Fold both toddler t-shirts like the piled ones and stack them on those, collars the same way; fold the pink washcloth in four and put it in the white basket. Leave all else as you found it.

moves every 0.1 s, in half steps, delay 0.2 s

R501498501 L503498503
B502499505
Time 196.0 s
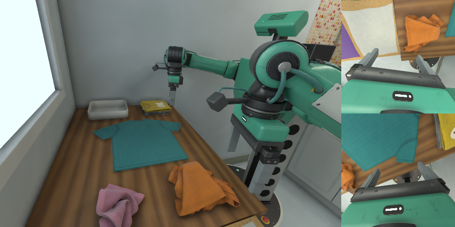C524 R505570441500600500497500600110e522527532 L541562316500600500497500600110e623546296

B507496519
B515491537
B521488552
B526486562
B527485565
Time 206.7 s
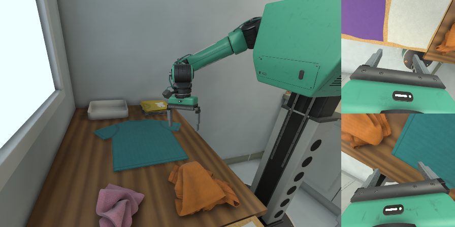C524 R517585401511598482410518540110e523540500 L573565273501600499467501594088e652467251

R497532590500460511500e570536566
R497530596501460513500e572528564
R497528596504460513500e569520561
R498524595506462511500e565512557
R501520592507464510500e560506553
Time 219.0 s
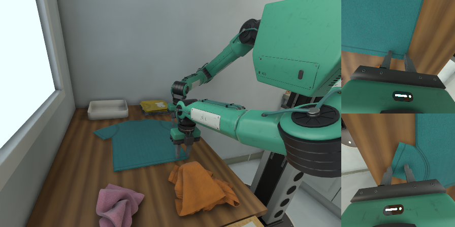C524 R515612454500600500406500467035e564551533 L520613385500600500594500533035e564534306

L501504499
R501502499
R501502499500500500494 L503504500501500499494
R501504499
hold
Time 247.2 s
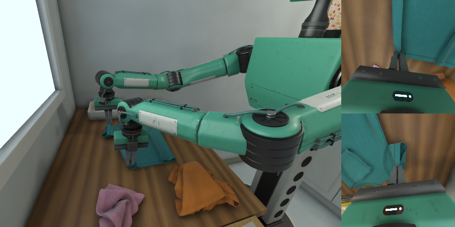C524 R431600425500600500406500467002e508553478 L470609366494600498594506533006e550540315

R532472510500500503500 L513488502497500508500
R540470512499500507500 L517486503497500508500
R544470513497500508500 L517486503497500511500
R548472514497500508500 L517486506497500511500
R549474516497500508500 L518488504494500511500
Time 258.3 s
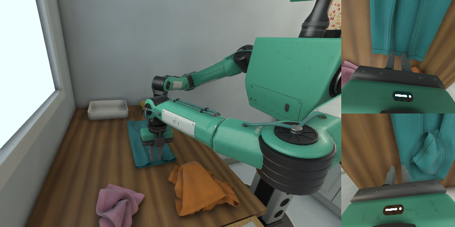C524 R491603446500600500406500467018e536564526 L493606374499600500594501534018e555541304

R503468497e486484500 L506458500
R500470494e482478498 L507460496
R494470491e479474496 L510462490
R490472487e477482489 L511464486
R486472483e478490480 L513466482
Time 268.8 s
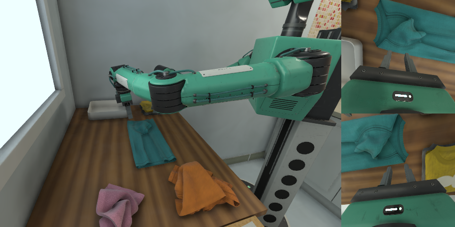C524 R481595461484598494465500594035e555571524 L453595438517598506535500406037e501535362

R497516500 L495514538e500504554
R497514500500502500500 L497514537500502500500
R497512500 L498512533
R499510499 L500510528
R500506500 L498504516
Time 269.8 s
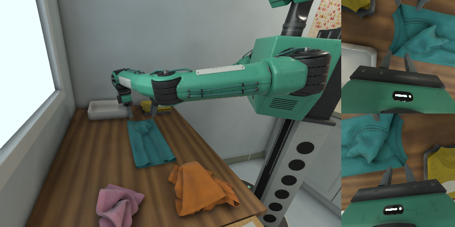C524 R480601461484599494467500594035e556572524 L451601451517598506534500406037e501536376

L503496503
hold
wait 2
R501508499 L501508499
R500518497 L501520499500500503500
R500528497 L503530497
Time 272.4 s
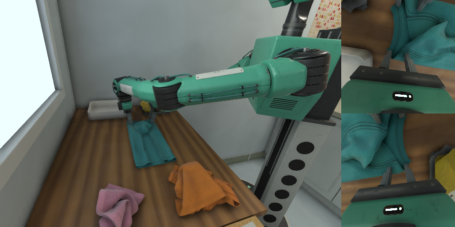C524 R479610460485599495467500595036e557575521 L451611451515599505533500406037e502541378

L503506500
R501506501 L503506500
L503506500
R501506501500500500495 L506506500500500500493
hold
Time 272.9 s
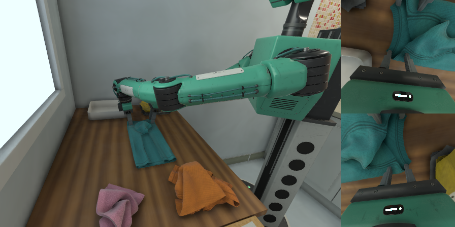C524 R479611460485599495467500594036e557575521 L451612451514599505533500406037e503542378

hold
hold
R501506501503500500495 L501504501503500500495
hold
R501506501501500501494 L503506500501500499494
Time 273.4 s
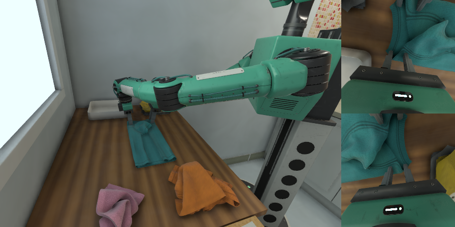C524 R479611460485599494467501594026e557575521 L451612451514599504533499406026e503542378

R500506503500500500500
R500506503501500499494 L504506501500500500495
hold
R501506501501500501494 L501504501501500501494
hold
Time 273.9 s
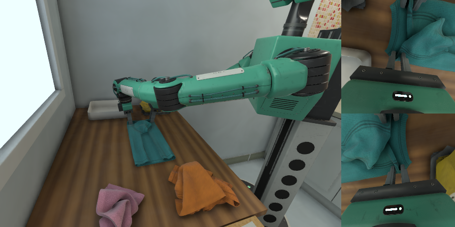C524 R479611460485599494467500594016e557575521 L451612451514599505533500406016e503542378

R503506503500500500496 L503504503501500499497
L504506501
hold
L503504500
hold
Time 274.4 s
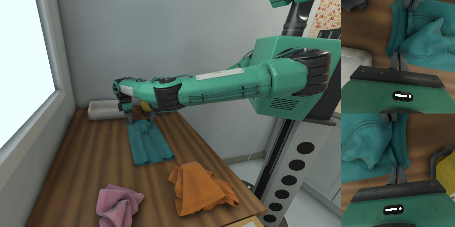C524 R478611460485599494467501594006e557575521 L451612451515599505533500406005e503542378

hold
L504506501
R501508501
hold
R503506503
hold
hold
L503504500
hold
hold
L504506501
hold
hold
hold
L503504500
hold
R501508501
L504506501
R503506503
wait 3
L503504500
hold
hold
L504506501
hold
R501508501
hold
hold
R503506503
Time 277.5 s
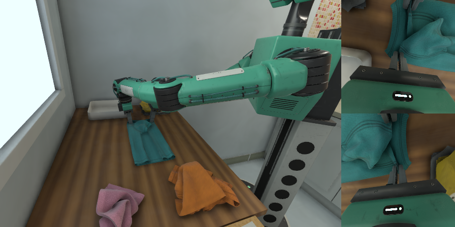C524 R479611460485599494467501594006e557575521 L451612451515599505533500406005e503542378

hold
hold
L503504500
hold
R501508501
L504506501
R503506503
hold
hold
hold
L503504500
hold
hold
L504506501
R501508501
hold
R503506503
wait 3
L503504500
hold
hold
R504498499 L504496496
R506490494503500500500 L506486492
R507480487 L507476487501500501495
R510472485 L507470484
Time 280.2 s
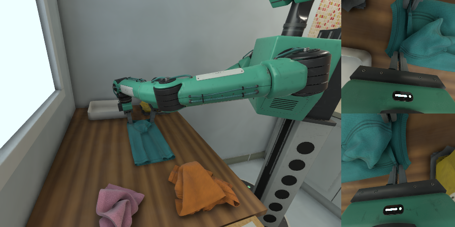C524 R479610460485599494467500594005e557575521 L451612450515599505533500406005e503542376

R511468483 L509468480
R511470480 L509468477
R511472475 L509468475
R512472472501500499500 L510468473
R514470469 L513468468
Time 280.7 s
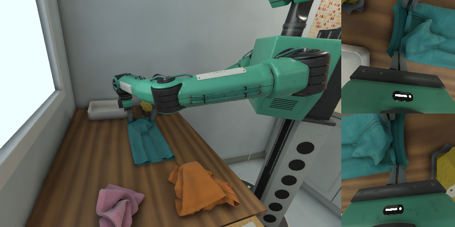C524 R481603455485599495467500594005e555574519 L453604445514599506533501406003e501539368

R516470465 L516470462
R517470458 L516470456
R517470452 L517470452
R520470446 L520470446e503484446
R522474445e479482473 L523474444499502499500
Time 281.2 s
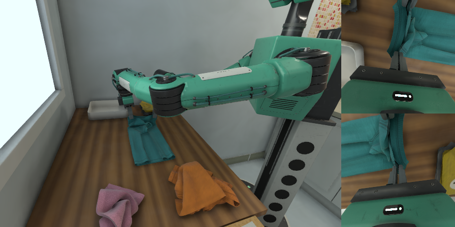C524 R485596444485599496467499594005e551572512 L456596435514599506533501406003e502536354

R523482444e476472481 L523480444
R522488445e480480474 L522488445500500500500
R522494445501500501500e488492465 L520494446501500501500
R522498445504500501500e485484467 L520498446504500501500
R523500446506500503500e480474472 L520500446506500503500
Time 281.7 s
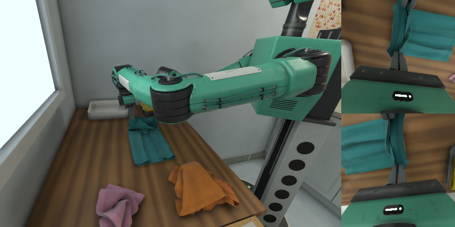C524 R489592431485599496467499594005e547568505 L461592421514599506533501406003e505534338

R522502448506500503500e483478466 L523504446506500503500
R520504449504500501500e485480465 L522504448504500501500
R520504449504500501500e483474466 L520504449506500500500
R520504452504500501500e485478465 L519502451506500500500
R520504455504500501500e486476466 L517504455506500503500
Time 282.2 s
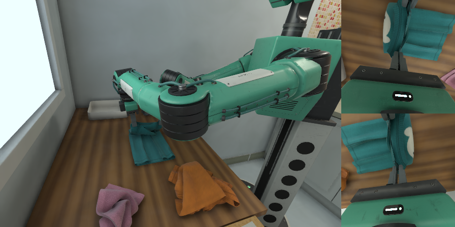C524 R495593415483599502467493594005e542562496 L466593405512599511533507406003e512534322

R519508459504500501500e486474469 L517506458
R516508462506500503500e490480467 L517508461504500501500
R517512463e496494462 L517512463504500501500
R516514465504500501500 L514516463504500501500
R514518466504500501500 L513518468504500501500
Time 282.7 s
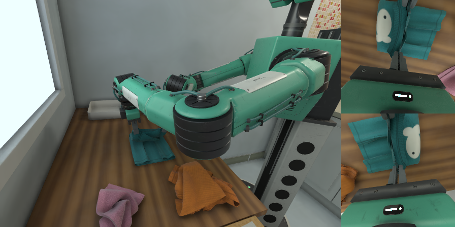C524 R498595405482598506467488594005e539557487 L470595395511598515532511406003e519535310

R513520468504500501500 L513518468504500501500
R512520472503500503500 L512520472504500501500
R513518473 L510518473504500501500
R511518477501500501500 L511518477503500503500
R511518480504500501500 L510518479
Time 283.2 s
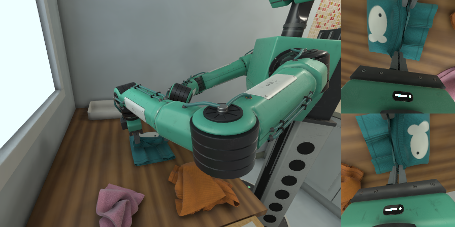C524 R502601396480598509468484593005e541558478 L473601386510598520532515407003e526536303

R509516483 L507516482501500501500
R509514486 L507514484503500500500
R506508492 L506508492
R504502499
hold
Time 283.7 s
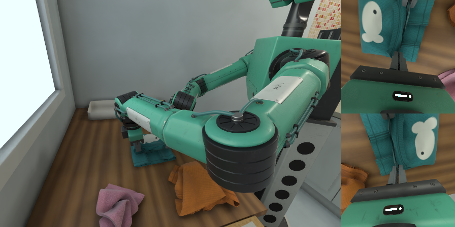C524 R503605391480597511468482593005e542559473 L475606381509597521532517407003e529536299

hold
R501498501501500501500
hold
hold
hold
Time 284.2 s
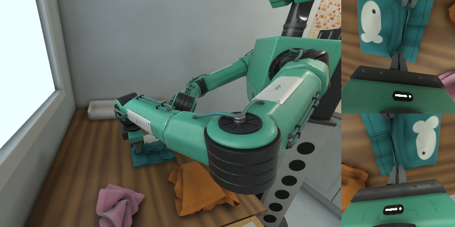C524 R503605391479597512468482593005e542559473 L475606381509597521532517407003e529536299

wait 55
R503498500499500499500 L503498500499500501510
R503498500496500499504 L503498500497498500507
R504498499493500499500 L504498499496498499500
R503496497493500499505 L506498500494500497505
R503496497494500497500 L506498497493500499500
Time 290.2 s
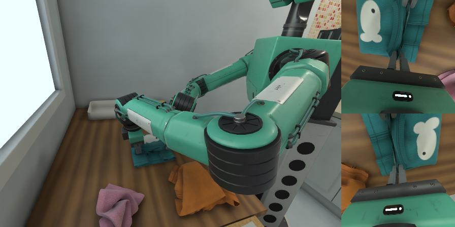C524 R503605391480598510468484593009e542560474 L475606381509598520533516407009e529536299

R504498496494498497500 L506498497493500499500
Re489478506 L504498499
R503498500499500501500e477454508 L503498500
Re474444508
Re477446506
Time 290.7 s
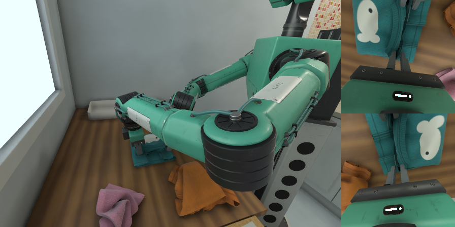C524 R504605390481598506467488594014e540556476 L476606380511598516533511406014e528536300

R503498500499500499504e483456503 L503498500497500500504
R504498496494500497500e491480503 L504498496493500499500
R506498489490500496500 L507498490492500497500
R509498483487500496500 L509498483490498496500
R513500476487500496500 L511500475487498496500
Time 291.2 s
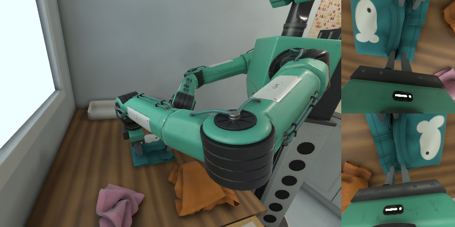C524 R504605389482598504467491594018e536548477 L476606379512599513533508406018e528536301

R514500469486500497500 L514500469487500496500
R516500462484500496500 L516500465486500494500
R517502461486500494500 L516500462484500496500
R516502462487500496500 L516500462484500496500
R514500466486500497500 L514500466486500494500
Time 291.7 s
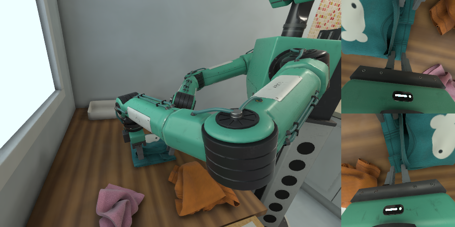C524 R507606381486599491467504594018e538552475 L479606371516599502534496406018e529535299

R511498475486500497500 L513498473487500496500
R507498484487500496500 L509498483489500497500
R504496493492500497500 L506494492492500497500
R503488497496500499500 L504488499e493490504
R503478500e493480501 L503480500
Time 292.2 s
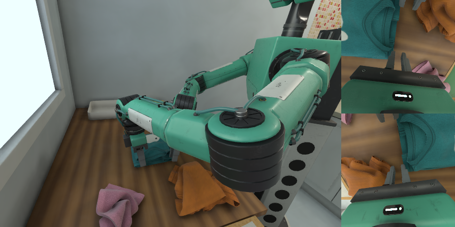C524 R509606374490598480467516593018e540555474 L481607364519598491534484407018e529534299

R503472503e487468501 L501470501
R501468504 L501466504
R500464506 L503464506
R500462506 L500462506
R500462506 L500462506
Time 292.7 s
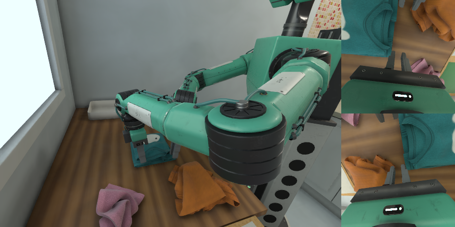C524 R509600374490597479467517593018e538550475 L482601364520597490533483407018e529531299

R501466507 L501466507
R501470507 L501468507
R500476506 L501476507
R501486504 L501486504
hold
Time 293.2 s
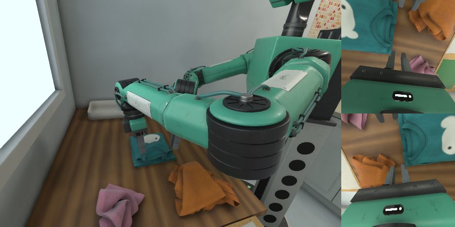C524 R509591375491597479467517593018e536547477 L481592366520597490534483407018e528528299

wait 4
L503498503
hold
hold
L501498501
hold
R501498501500498500504 L501498501500500500504
R501496507501494501500 L503496500501496501500
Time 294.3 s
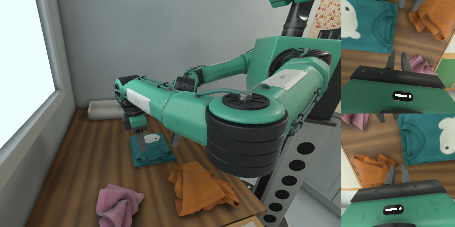C524 R509591375491597479467517593018e536547477 L481591366520597490534483407018e528528299

R501494513503488503507 L504494499503488503505
R501492518504482504500 L506492497503482503500
R498492521506480503506 L507492496504480504507
R498492524506478503500 L506494497507478504500
R497492525507476504507 L507494499507476504507
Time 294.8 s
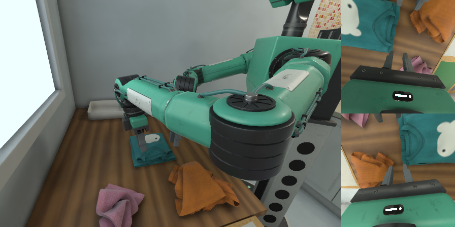C524 R508590378491598481458514590034e535545479 L481591365519598493542486410034e530528297

R497492528507474504500 L507492501507476504500
R497492531507474504508e493480518 L507490501506474506507
R496494532507472504500 L508492503508472506500
R494494534508470506505 L508494503508470506506
R493496535508468506500 L508496506508470506500
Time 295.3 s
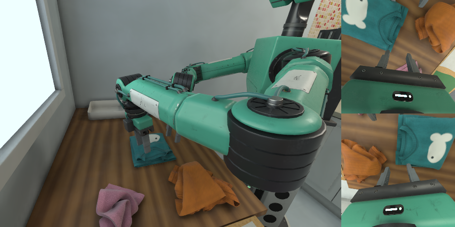C524 R507588386491598485436506577049e534541484 L483589365514599505564494423048e535527292

R490496538507468507500 L510496507506468506500
R488498540504466507500 L513498510506466506500
R487498541503466506500 L517500514504466507500
R487500544503464506500 L522500520503464506500
R486500545503464506500 L527500524503464506500
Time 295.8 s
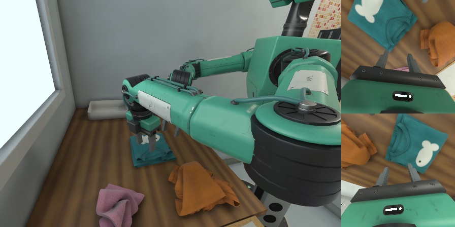C524 R503588396489599487416498554054e533538492 L485589367506599514584502445054e541527287

R486502545504464507500 L530502527503462506500
R484502544504464507500 L531502528501462507500
R487502541503462506500 L531502528503464509500
R488504537501462507500 L528502528503464509500
R488506531501466507500 L529506530501466507500
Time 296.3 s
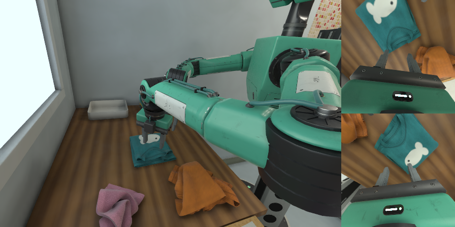C524 R499589407488598486403491523054e534536503 L492590374495599516597509476054e543527286

R488508528500468508500e503494528 L531508531500466508500e491502506
R489510525499468510500 L531512531500468508500e486506511
R491514525499468510500 L529514533500468508500
R493516521500470508500 L528516531500470508500
R493518516500472508500 L525516526499472510500
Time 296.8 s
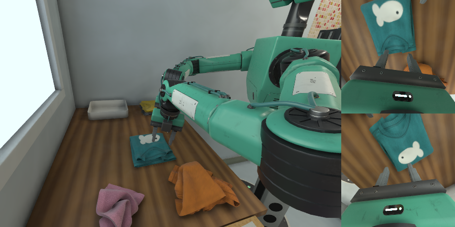C524 R496591413485597483401484495054e535536511 L499592381484598514599516503054e541529288

R496516510500474508500 L520518520500474508500
R499516507499478507500 L515518516500478506500
R500516503499486504500 L511516511499484504500
R500518503500492503500 L510516510499490501500
R501516501500494503500 L507516507499494501500
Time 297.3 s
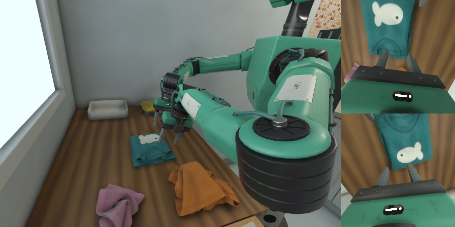C524 R494596416483596478406477473054e536538515 L504597386474596509594523526054e537535292

R503516503499494501500 L506516506500494503500
R504514501499494501500 L506516506
R501514501 L504514504500496500500
R501508501500498500500
L501502501
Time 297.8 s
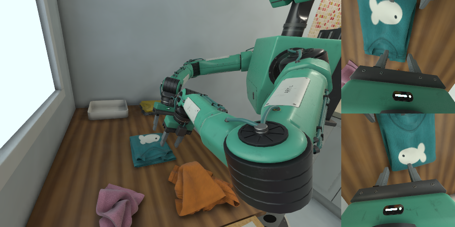C524 R494601416483596477408476468054e537540515 L505602388472596507592524531054e536538293

hold
L503498500
R503498500 L503498500
R500508500 L501508501
R500522500 L500522503500500503500
R499530501501500501500 L499528504
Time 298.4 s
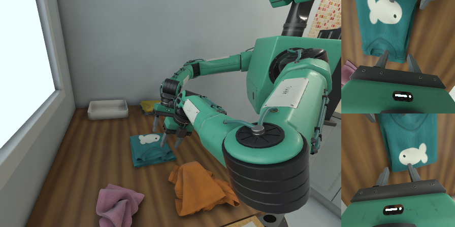C524 R494602416483596477408476468054e537541515 L505603388473596507592524532054e536538294

R500528500 L499528504
R501518501 L500516503
L501506501500498500500
hold
L501498501500500500500
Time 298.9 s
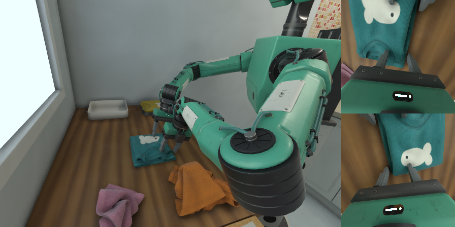C524 R493609416483596478409476467054e538544514 L504609388472596507591525532054e536541295

hold
hold
R503500500 L501500501
R501502499 L501502501
R501504499 L501504501
R500504500 L501504501
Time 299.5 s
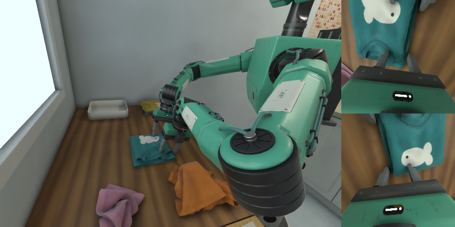C524 R493609416483596478409476467054e538544514 L504610388472596507591525532054e536541295

R500504500 L501504501
R500504500 L501502501
R501506499 L500504503
R501506499499500501494 L500504503500500500494
hold
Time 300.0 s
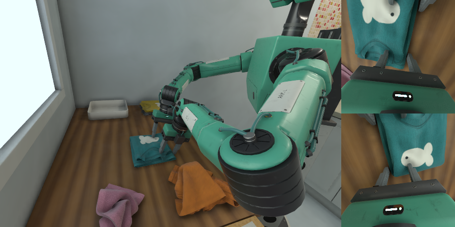C524 R493610416483596478409476467054e538545513 L504611388472596506591525532054e536541295

hold
R501504501
R501504501499500501493 L499502501501500501493
hold
L500502500
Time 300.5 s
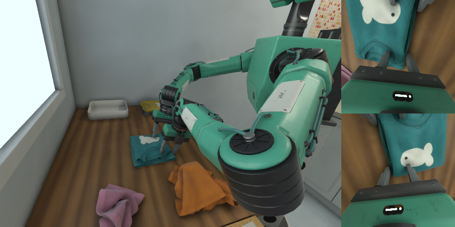C524 R493610416483596478409476467041e538545513 L504611389472596507592524532041e536542295

hold
R500504500500502500494 L500502500499500501494
hold
R501502499499500501493 L501502501500500500494
hold
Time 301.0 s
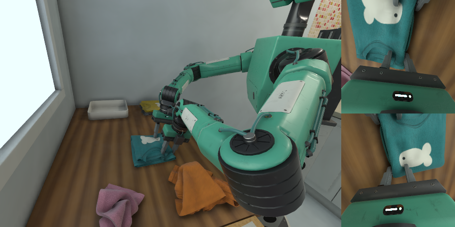C524 R493610416483596478408476468029e538545513 L504611388472596507592525532029e536542295

R503502500500500500494 L501502501500498500494
R503504500500500500500
L501502501
hold
R501504501500500500493 L499502501500500500494
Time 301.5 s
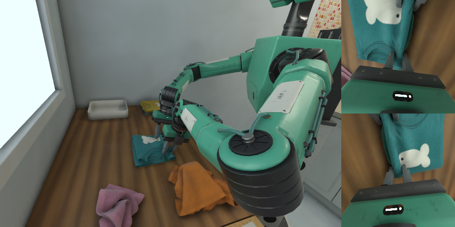C524 R493610416482596478409475468023e538545513 L504612388472596506591524533023e536542295

hold
L501502501
R503506503 L503504500
R501506501499500499493 L501504501500500500493
hold
R504506501501500499494 L501504501500502500493
